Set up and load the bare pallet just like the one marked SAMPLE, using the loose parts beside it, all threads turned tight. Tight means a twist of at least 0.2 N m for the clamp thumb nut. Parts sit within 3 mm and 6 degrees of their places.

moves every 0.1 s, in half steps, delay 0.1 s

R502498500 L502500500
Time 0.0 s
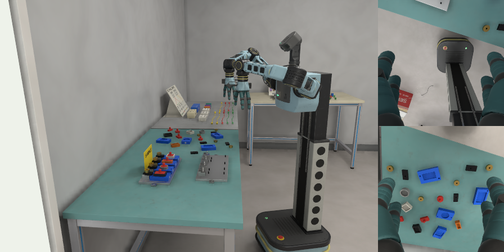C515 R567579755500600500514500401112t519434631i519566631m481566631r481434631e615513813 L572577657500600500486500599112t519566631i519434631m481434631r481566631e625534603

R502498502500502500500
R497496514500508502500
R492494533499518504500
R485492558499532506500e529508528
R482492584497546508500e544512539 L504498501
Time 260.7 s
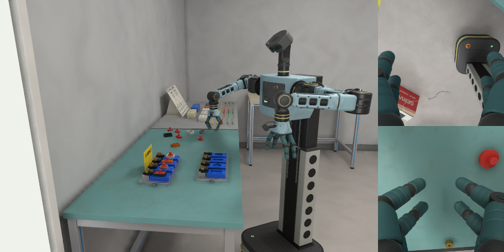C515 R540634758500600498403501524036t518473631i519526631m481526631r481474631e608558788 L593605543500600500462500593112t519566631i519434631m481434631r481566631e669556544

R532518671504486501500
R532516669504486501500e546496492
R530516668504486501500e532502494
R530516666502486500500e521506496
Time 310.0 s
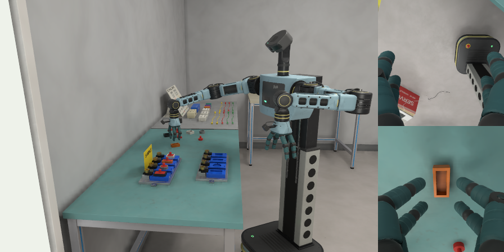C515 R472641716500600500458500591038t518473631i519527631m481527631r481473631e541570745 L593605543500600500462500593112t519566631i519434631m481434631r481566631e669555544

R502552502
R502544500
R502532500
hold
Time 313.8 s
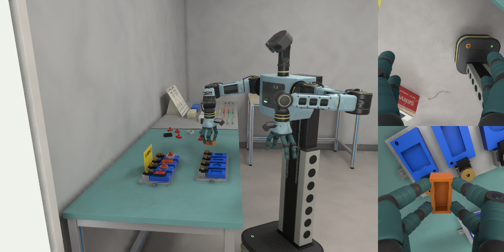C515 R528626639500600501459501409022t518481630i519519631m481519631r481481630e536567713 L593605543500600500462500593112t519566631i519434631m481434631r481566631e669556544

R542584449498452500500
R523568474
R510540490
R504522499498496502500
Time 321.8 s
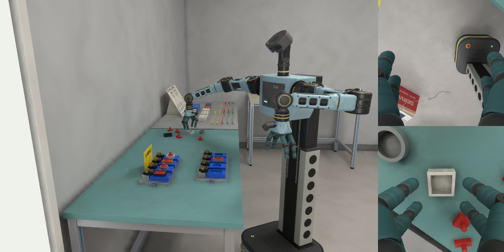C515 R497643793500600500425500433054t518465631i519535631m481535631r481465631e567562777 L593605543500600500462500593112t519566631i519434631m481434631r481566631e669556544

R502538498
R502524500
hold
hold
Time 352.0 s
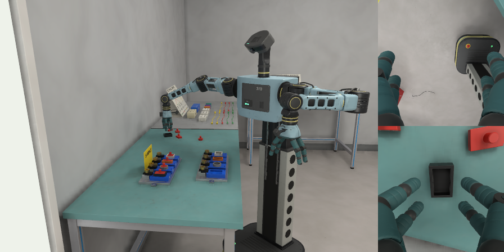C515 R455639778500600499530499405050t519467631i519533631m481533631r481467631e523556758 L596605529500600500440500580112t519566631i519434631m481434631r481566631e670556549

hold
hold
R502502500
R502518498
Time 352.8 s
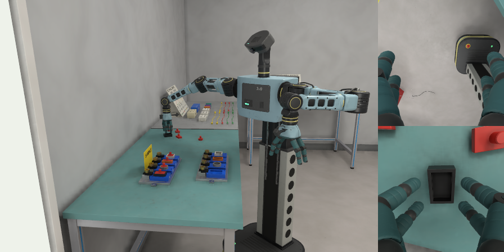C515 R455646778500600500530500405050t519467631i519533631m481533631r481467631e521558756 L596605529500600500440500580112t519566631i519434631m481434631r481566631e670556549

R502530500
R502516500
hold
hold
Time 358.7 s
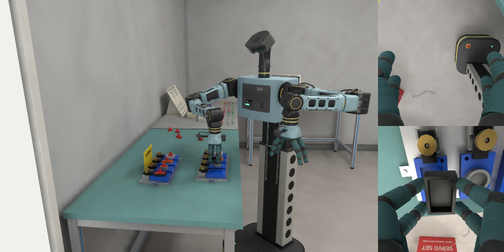C515 R529633592501600502519498598034t519475630i519525631m481525631r481475631e505573666 L597606528500600500440500580112t519566631i519434631m481434631r481566631e670556549

R504542489
hold
hold
hold
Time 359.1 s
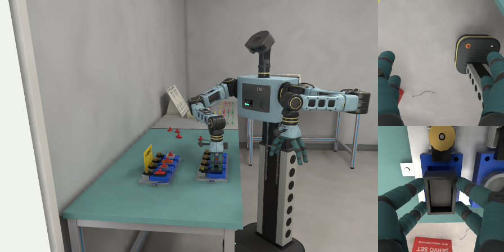C515 R530639589500600500515500599034t519475630i519525631m481525631r481475631e509577662 L596605529500600500440500580112t519566631i519434631m481434631r481566631e670556549

hold
R499500504
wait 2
R499500504
R497500506
hold
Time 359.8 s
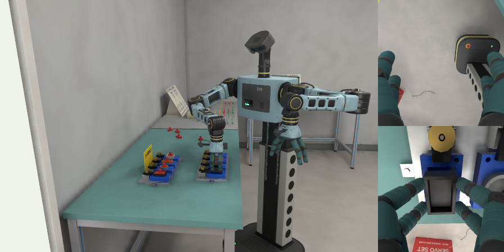C515 R530640589500600500515500599034t519475630i519525631m481525631r481475631e508577662 L596605528500600500440500580112t519566631i519434631m481434631r481566631e670556549

hold
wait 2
R501502504500500498500
R501506504501500494500
R501508504
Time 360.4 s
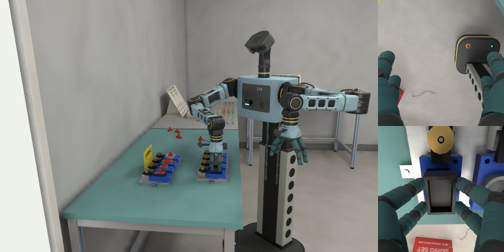C515 R530640589500600500515500599034t519475630i519525631m481525631r481475631e508577663 L596605528500600500440500580112t519566631i519434631m481434631r481566631e670556549

R501506504
R499506504
R499508504
R499512504
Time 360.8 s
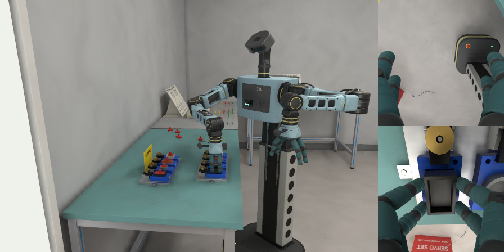C515 R530641589503600501515499599034t519475630i519525631m481525631r481475631e508578663 L596605528500600500440500580112t519566631i519434631m481434631r481566631e670556549

R502514502
R502512502
hold
Rt500516495i500471487m500471488
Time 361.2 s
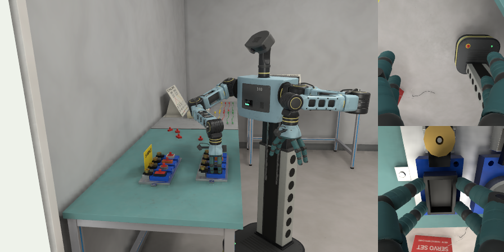C515 R530643589502600501515499599034t519475630i519525631m481525631r481475631e509579663 L596605529500600500440500580112t519566631i519434631m481434631r481566631e670556549

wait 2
Rt500508498i500485495m500485495r500515495
Rt500501500i500500501m500501500r500501500
Rt500498500i500502500m500502500r500498500
Rt500496500i500504500m500504500r500496500
Ri500503500m500502500
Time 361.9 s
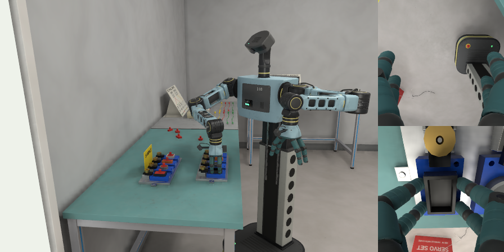C515 R530643589502600501515499599037t519473630i519526631m481527631r481473631e509579663 L597605528500600500440500580112t519566631i519434631m481434631r481566631e670556549

hold
Rt500500501i500503500m500501500
Rt500501500i500503500r500499500
Ri500503500
Ri500501500
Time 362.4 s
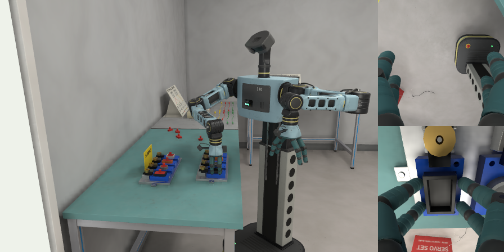C515 R530644589502600501515499599043t519471630i519530631m481529631r481470631e509579663 L596605528500600500440500580112t519566631i519434631m481434631r481566631e670556549

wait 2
R499486506500502500500t500499500
R498468510500504500500t500504501i500495500m500496500r500505500
R493440527500516500500e476470522
R487418550500532500500m500496500
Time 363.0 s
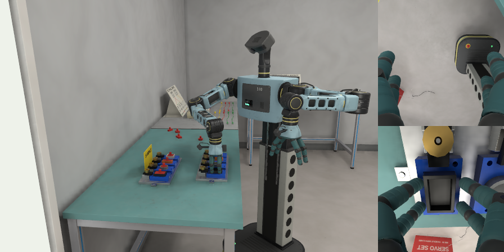C515 R529642590502600501516499599042t519471630i519530631m481529631r481471631e508578663 L596605528500600500440500580112t519566631i519434631m481434631r481566631e670556549

R476420585500554500500t500499500i500495500m500496500r500505500
R466434616500572500500m500496500r500505500
R460458639502586500500i500496500m500496500
R455478654502596500500t500509498i500491498m500491498r500509498
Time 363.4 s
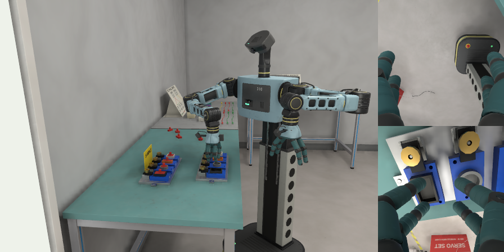C515 R525629603502600499545500590034t519473631i519523631m481523631r481478631e498573679 L596606528500600500440500580112t519566631i519434631m481434631r481566631e670556549

R454492660502600498500t500505500i500498500m500498500r500501500
R456498663502602498500t500504500
R456500663504604499500t500503500i500493499m500494499r500506499
R456500663504604499500t500501501i500501501m500502501r500498501
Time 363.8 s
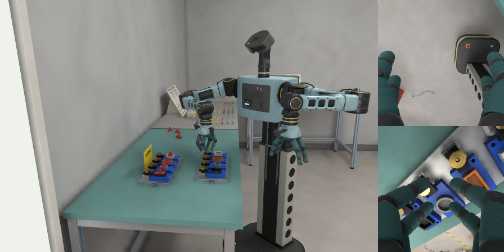C515 R518628628501600497585500553025t519478631i519520630m481520630r481481631e495573706 L596605529500600500440500580112t519566631i519434631m481434631r481566631e670556549

R454500662504604499500i500502501
R453500664504604499500t500499500m500504501
R453500664504604499500
R456500663502604498500r500499500
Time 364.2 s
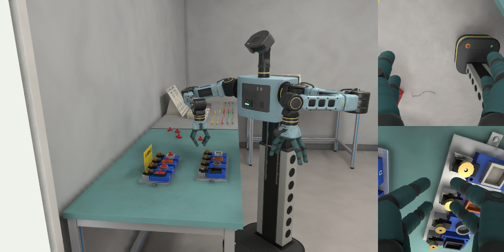C515 R510628653501600497600499499025t519479631i519520631m481520631r481480631e502568734 L596605529500600500440500580112t519566631i519434631m481434631r481566631e670556549

R456500663502604500500
R456500663502604500500
R456502663504604499500
R454506660502602498500e617432581
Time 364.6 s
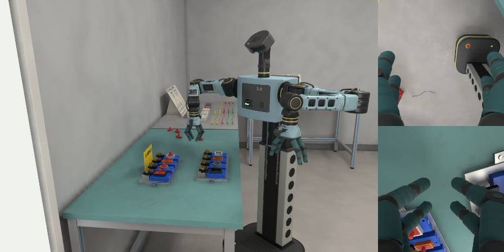C515 R502628679500600498583499445026t519479631i519521631m481521631r481479631e519555755 L596605529500600500440500580112t519566631i519434631m481434631r481566631e670556549

R454508660502602498500e614440564
R454512660502602500500e603452546
R454514660502602500500e592460533
R456514661502602500500e577468522
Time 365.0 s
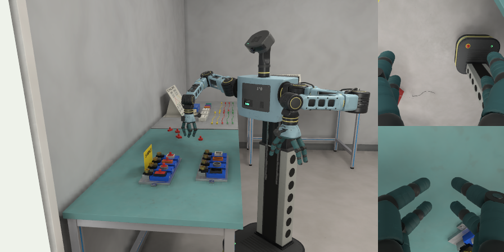C515 R494630704500600498540499408026t519479631i519521631m481521631r481479631e536547764 L596605529500600500440500580112t519566631i519434631m481434631r481566631e670556549

R456514661502602500500e564474516
R456514661502602500500e549484511
R454514660502602500500e531490506
R454514660502602500500e516498503
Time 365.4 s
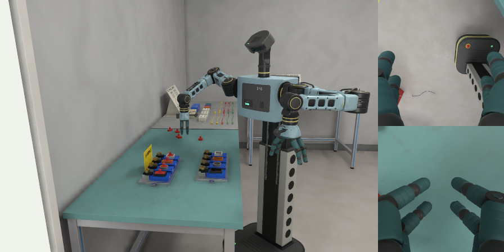C515 R487632729500600499484499401026t519479631i519521631m481521631r481479631e545543767 L596605529500600500440500580112t519566631i519434631m481434631r481566631e670556549

R454514660502602500500e508508503
R456514659502602500500
R459514647502594500500
R464514630502584498500
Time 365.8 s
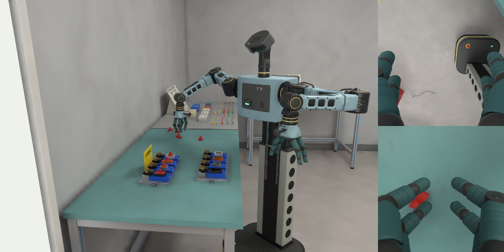C515 R479635755500600499434499425026t519479631i519521631m481521631r481479631e545545767 L596605529500600500440500580112t519566631i519434631m481434631r481566631e670556549

R472510598502564500500
R479508567502544500500
R489504537502524500500
hold
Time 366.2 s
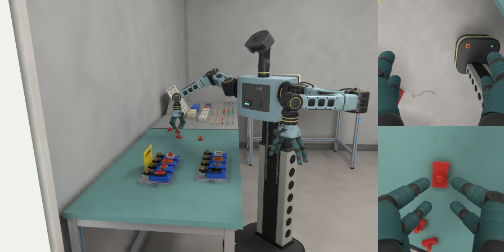C515 R474636770501600499412500453026t519479631i519521631m481521631r481479631e542547766 L596605529500600500440500580112t519566631i519434631m481434631r481566631e670556549

R499500506502504500500
hold
hold
hold
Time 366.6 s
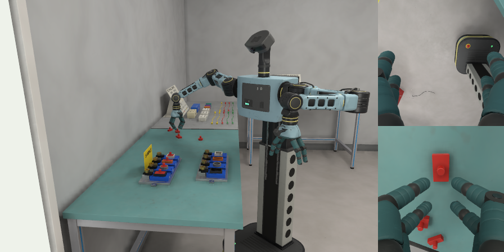C515 R474637772501600500410500456026t519479631i519521631m481521631r481479631e541547766 L596605529500600500440500580112t519566631i519434631m481434631r481566631e670556549

hold
R502498498
R503498496
R505498497
R503498496
hold
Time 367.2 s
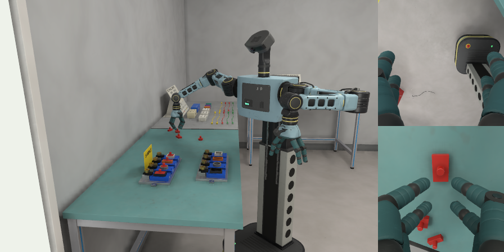C515 R474637771500600500410500455026t519479631i519521631m481521631r481479631e542547766 L596605529500600500440500580112t519566631i519434631m481434631r481566631e670556549

hold
hold
R504518501500500502500
R504538501
R504552501
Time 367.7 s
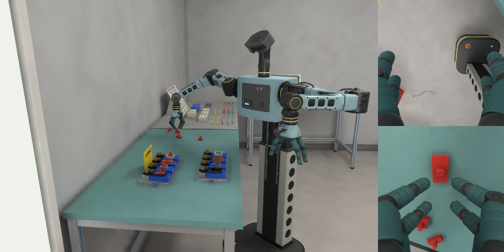C515 R474637771500600500410500455026t519479631i519521631m481521631r481479631e542547766 L596605529500600500440500580112t519566631i519434631m481434631r481566631e670556549

R504554501
R502544500
R502530500
R502516500
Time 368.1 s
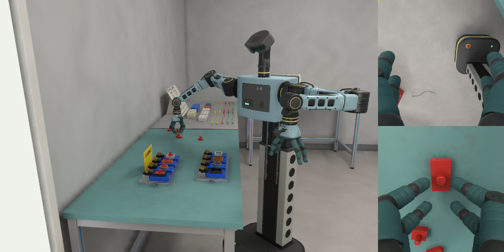C515 R474646771500600500411500455026t519479631i519521631m481521631r481479631e538550765 L596605529500600500440500580112t519566631i519434631m481434631r481566631e670556549

hold
hold
R502500500t500504500i500495500m500495500r500505500
hold
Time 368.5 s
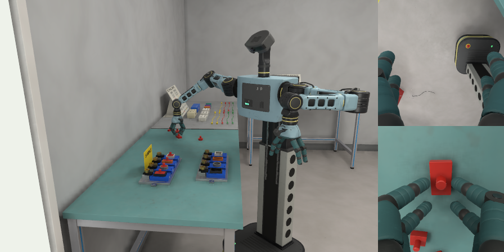C515 R474648771500600500410500455024t519480631i519520631m481520631r481480631e537550765 L596605529500600500440500580112t519566631i519434631m481434631r481566631e670556549

Rt500504500i500494500m500495500r500505500
Rt500504500i500494500m500495500r500505500
Rt500504500i500494500m500495500r500505500
Rt500504500i500494500m500495500r500505500
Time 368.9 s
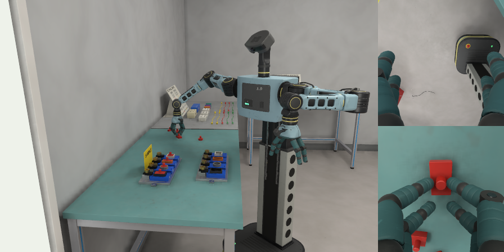C515 R474648771500600500410500455012t519485631i519513631m481514631r481486631e537550765 L596605529500600500440500580112t519566631i519434631m481434631r481566631e670556549

Rt500504500i500494500m500495500r500505500
Rt500499500i500499499m500495500r500505500
Ri500500499m500495500r500505500
Rm500495500r500505500
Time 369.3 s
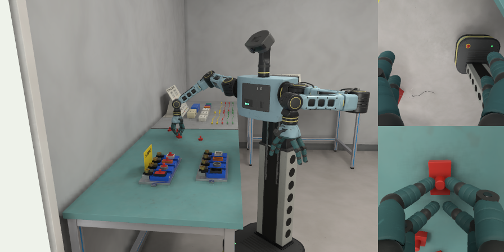C515 R474648771500600500410500455011t519485631i519512632m481508631r481492631e537550765 L596605529500600500440500580112t519566631i519434631m481434631r481566631e670556549

Rt500503499i500495498m500498499r500503499
Rt500508497i500487495m500492495r500509495
Rt500512495i500481491m500485491r500516491
Rt500513494i500480490m500483490r500517490
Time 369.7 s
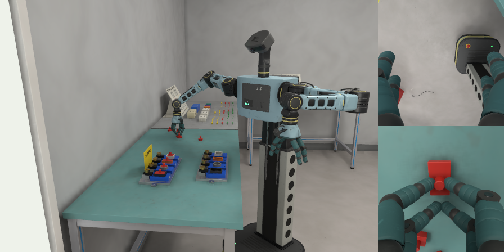C515 R474648771500600500410500455008t519486630i519510631m481506630r481495630e537550765 L596605529500600500440500580112t519566631i519434631m481434631r481566631e670556549

Rt500512495m500484491
hold
hold
R502484498
R503466492500498500500
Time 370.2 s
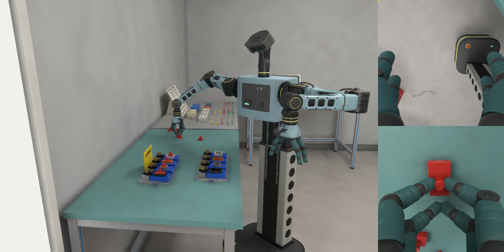C515 R474648771500600500411500455007t519487630i519510631m481506630r481495630e538550765 L596605529500600500440500580112t519566631i519434631m481434631r481566631e670556549

R509434473500496500500
R518406448500492500500
R526398413500486500500
R536404383500482500500e550464505
